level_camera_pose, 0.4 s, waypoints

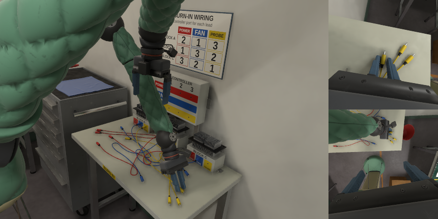R -29 256 717, 0 100 0, 81 0 -59, 110. L 108 660 759, 33 85 -41, -78 0 -63, 20. Base. Camera 1476, 2 39 92, 100 -6 0
R493564429500600500581500441110 L527665440533585459422500437020 B500500500

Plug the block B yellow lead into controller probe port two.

R493564429500600500580500440110 L527665440533585459422500437000
